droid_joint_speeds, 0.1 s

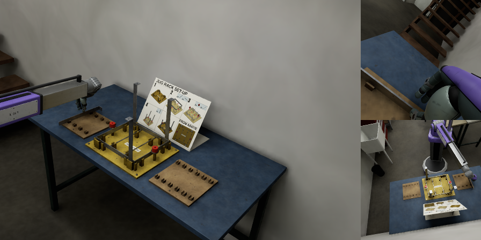R joints -35 81 305 38 -75 -85, 632 544 59, 0 0 -100, -37 93 0, 20, tips 15 30 122, 21 65 123, 4 65 123, -13 66 119, -28 70 108. Torso joints 698. Base. Camera 181 -1306 1105, 46 73 -50, 87 -49 9

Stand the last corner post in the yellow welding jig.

[0.00, -0.12, 0.020, 0.02, 0.10, -0.07, 0.85, -0.001, 0.025, 0.000, 0.000, -0.015, 0.000, 0.000, -0.030, 0.000, 0.000, -0.025, 0.000, 0.000, 0.000, 0.000, 0.000, 0.000, 0.000, 0.00]
